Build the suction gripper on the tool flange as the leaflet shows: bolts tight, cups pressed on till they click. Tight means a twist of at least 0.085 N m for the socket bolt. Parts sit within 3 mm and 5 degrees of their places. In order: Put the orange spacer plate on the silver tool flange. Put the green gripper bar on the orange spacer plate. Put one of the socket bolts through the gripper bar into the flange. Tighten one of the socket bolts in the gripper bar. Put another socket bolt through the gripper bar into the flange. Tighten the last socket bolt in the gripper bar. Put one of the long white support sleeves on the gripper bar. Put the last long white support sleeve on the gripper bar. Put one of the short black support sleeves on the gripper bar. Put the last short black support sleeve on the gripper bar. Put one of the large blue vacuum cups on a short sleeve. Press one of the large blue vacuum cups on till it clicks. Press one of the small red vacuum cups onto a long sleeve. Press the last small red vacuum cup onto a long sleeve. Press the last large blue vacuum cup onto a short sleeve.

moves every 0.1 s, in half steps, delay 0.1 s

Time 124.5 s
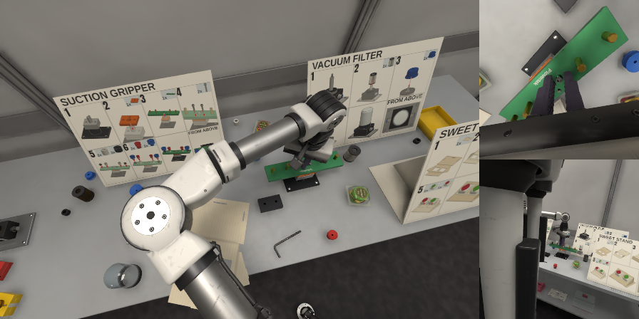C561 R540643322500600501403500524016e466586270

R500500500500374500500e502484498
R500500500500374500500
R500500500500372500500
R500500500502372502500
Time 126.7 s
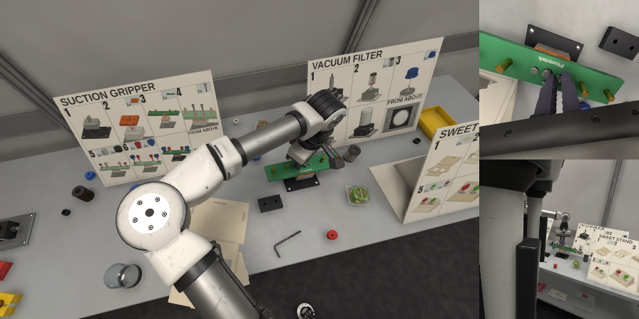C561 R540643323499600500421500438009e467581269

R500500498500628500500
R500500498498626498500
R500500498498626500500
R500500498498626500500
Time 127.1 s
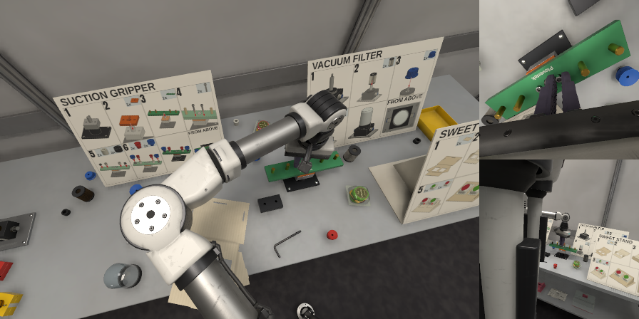C561 R540643323500600501403500523009e466585270

R500500498498626500500
R500500500498626500500
R500500500500628500500e498522502
R500500500500628498500
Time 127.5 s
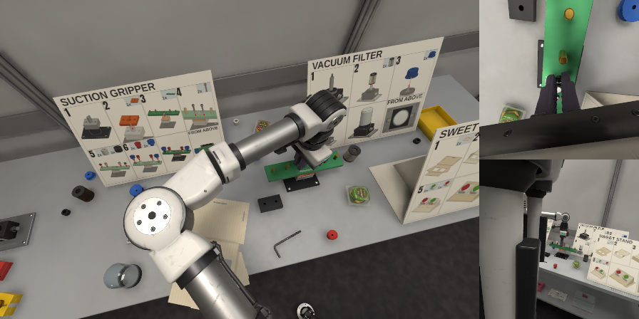C561 R540643322499600500457499590009e466588270

R502500500498626498500
R502500500498626500500
R502500500500626500500
R502500498500628500500
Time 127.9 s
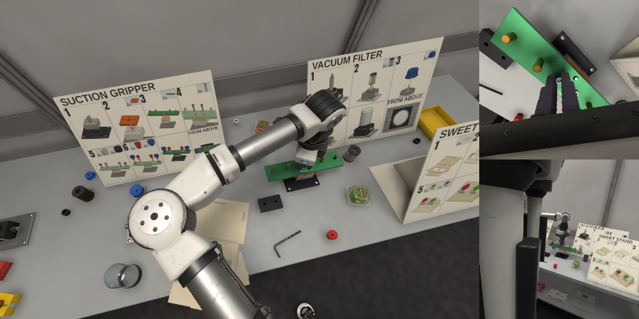C561 R540643323499600500544500590008e466592271

R502500498498628500500
R502500498498628500500e500516502
R500500498498626500500
R500500498498626500500
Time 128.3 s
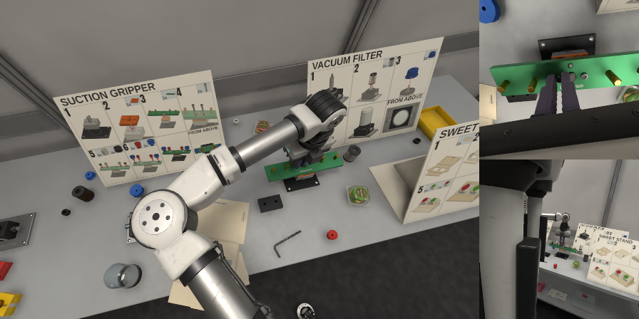C561 R540643323499600501598500521009e466594271

R500500498498626500500
R500500498498618500507
R500500498500578500500
R500500498500532500500
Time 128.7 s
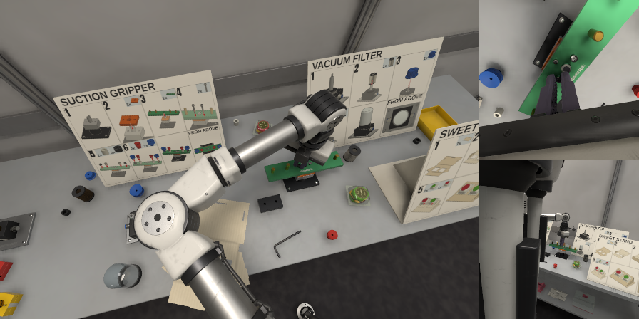C561 R541643323500600500579501439009e466596271

hold
R500500500500492500500
R500500502500452500500
R500500502500406500500e500500500
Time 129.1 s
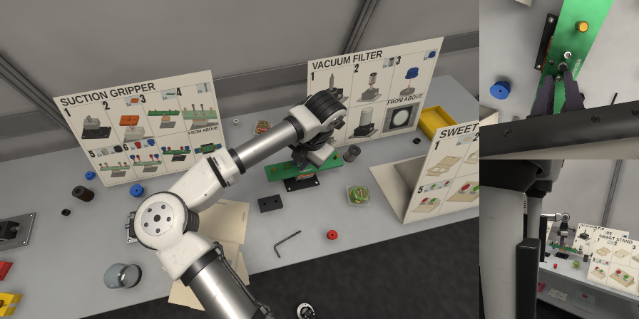C561 R540643322500600501573501432016e466595271

R501500504500382500500
R498500502500378500500
R498500502500378500500
R498500500500378500500
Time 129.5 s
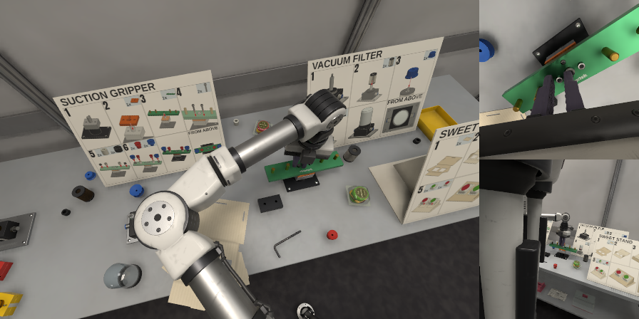C561 R540643323500600500600500506016e466594271

R496500501500378500500e500494500
R496502501500376500500
R496502499502376500500
R495502497502378502500
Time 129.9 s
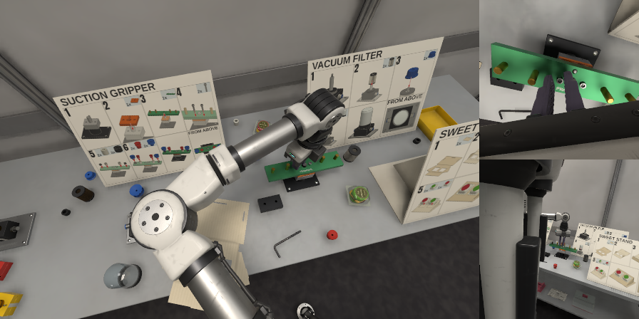C561 R540643323500600500568500573016e466593271

R497500496500378500500
R499498496500378500500
R499500494500378500500
R501504494502378500500e499490496
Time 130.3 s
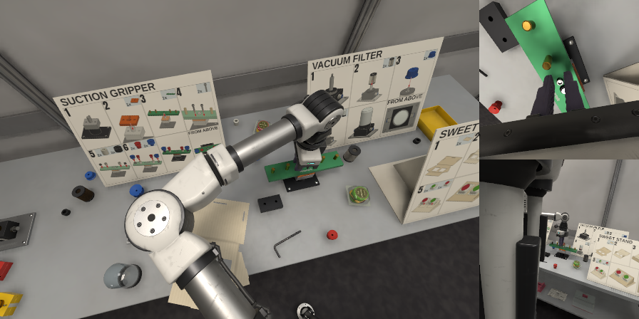C561 R539643322500600500488500599016e465590270

R503506495502378500500
R504504497500386500485
R504500499500428500500
R502500500500484500500
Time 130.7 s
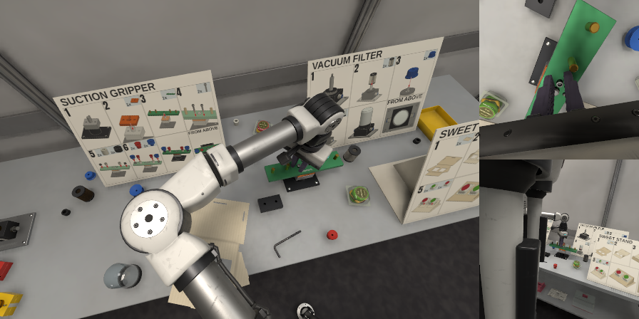C561 R539644321500600500418499557016e465587269

R498500500500550500500
R496500503500596500500
R497500505500620500500
R497500505500624500500e498522502
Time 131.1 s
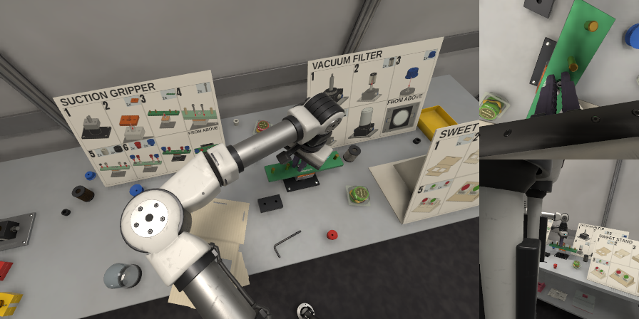C561 R539644322500600501441499580009e465589269

R499500504498624500500
R499500506498624500500
R501500506498624500500
R503500504500614500510
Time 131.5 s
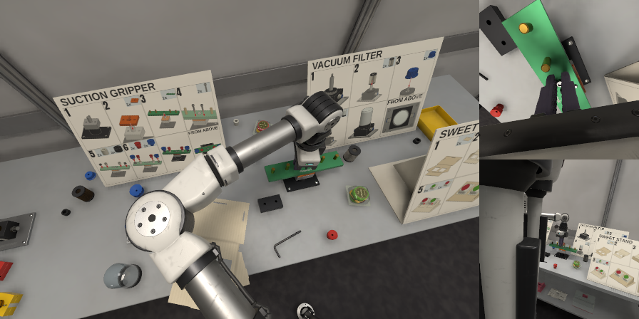C561 R539644323499600500513500599009e465591270

R502500502500572500506
R500500500500516500500
R498500498500450500500
R497500496500404500500
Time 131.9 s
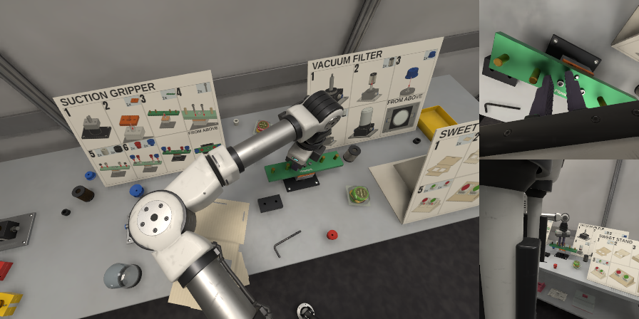C561 R539644323499600501560500580019e466592270

R499500494500380500500e497494496
R501500494500376500500
R501500494500376500500
R501500496502376500500
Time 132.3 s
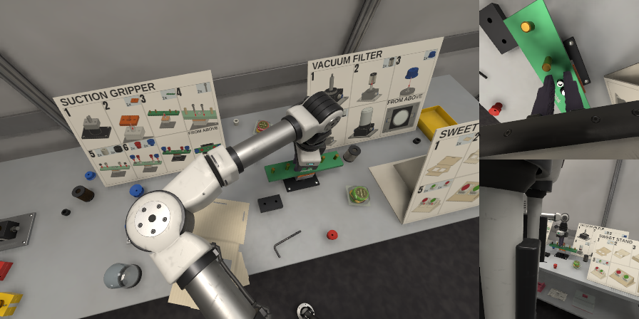C561 R539644322499600500489500599015e465591270

R503500495502376500500
R504500497502386500485
R504500497500428500500
R502500500500476500500
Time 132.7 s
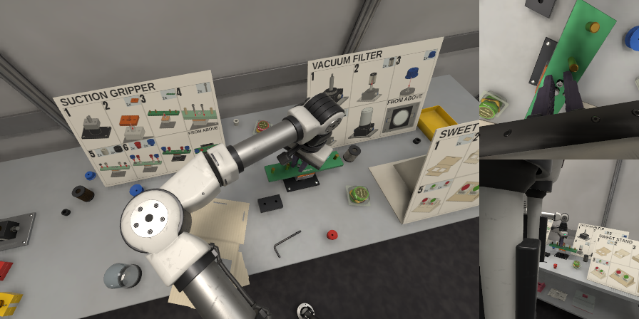C561 R540644321499600501418499557015e465587269

R500500500
hold
hold
hold
hold
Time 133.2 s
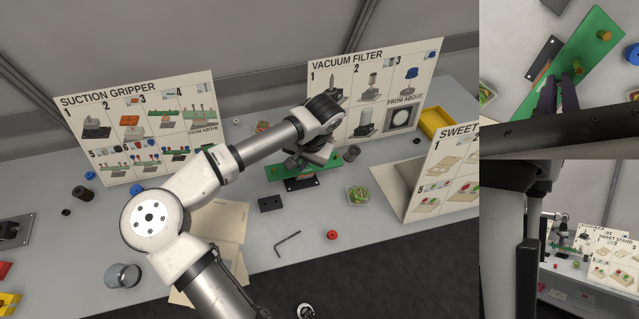C561 R540644321499600501412499548008e465587269

R498500502500550500500e498516502
R496500503500598500500
R497500505498622500500
R497500505498622500500
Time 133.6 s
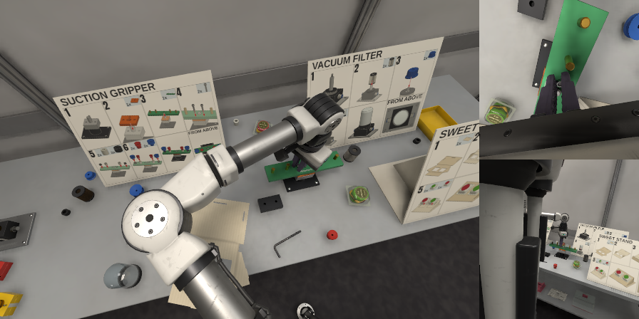C561 R539644322500600501441499581008e465589269

R499500504498624500500
R501500506500624498500
R501500504498624498500
R503500504498616500510
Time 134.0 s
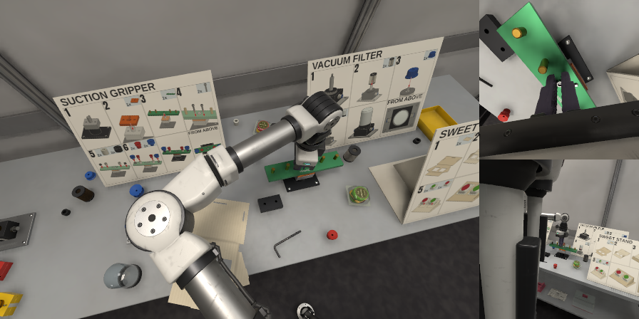C561 R539644323500600501524499597008e465591270

R500500502500572500507
R500500500500516500500e500506500
R499500496500450500500
R499500494500404500500
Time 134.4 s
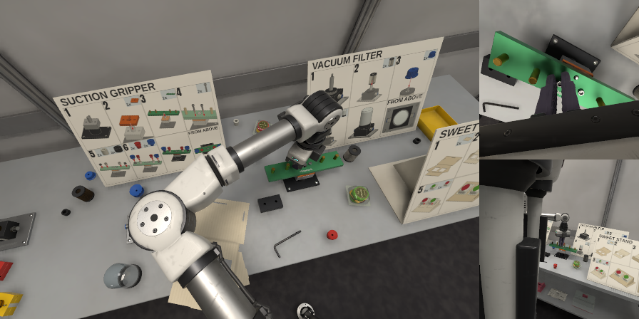C561 R539644323500600500557500582014e466593270

R497498496500380500500
R499500494500376500500e495492495
R501500494500376500500
R503500495500376500500
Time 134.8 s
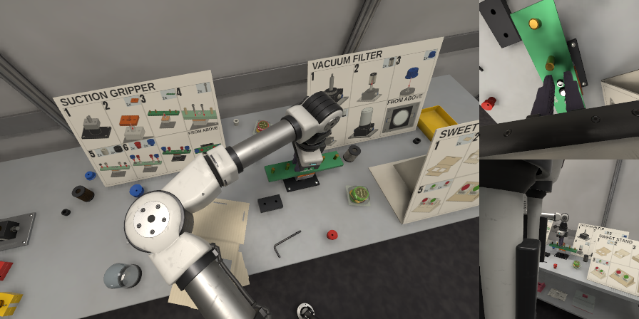C561 R539644322500600500468500595015e465590269

R504500497500376500500
R504500497502386500485
R504500497502430500500
R502500498500484500500
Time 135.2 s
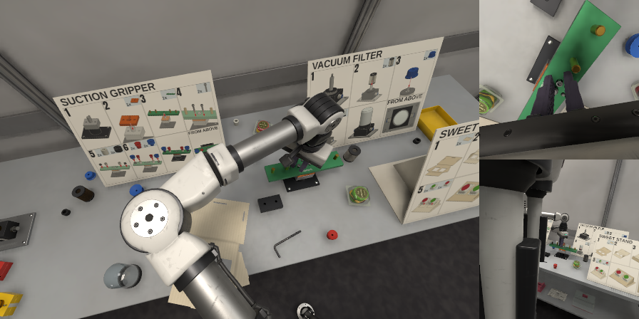C561 R540644321500600501414500551015e465587269

R498500500498548500500
R496500503500596500500e498522502
R497500505500620500500
R497500505500624500500
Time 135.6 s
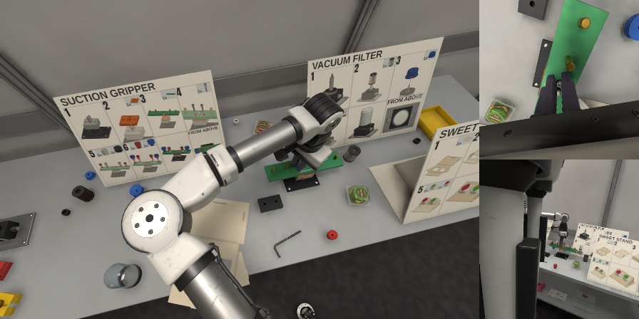C561 R539644322500600501441499581009e465589269

R499500504500624500500
R501500506498624500500
R501500506498624500500
R503500504498614500510
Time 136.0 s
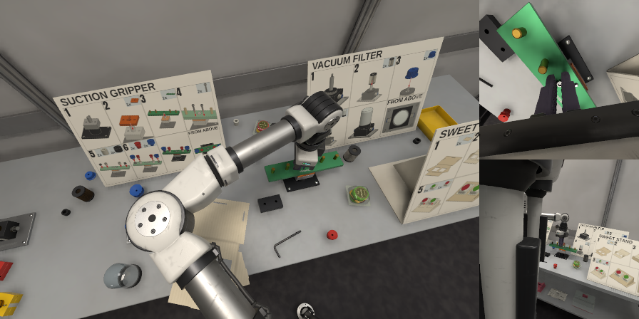C561 R539644323499600500524500597009e465591270

R502500502500570500506
R500500500500516500500
R498500498500452500500
R497500496500404500500e497496496
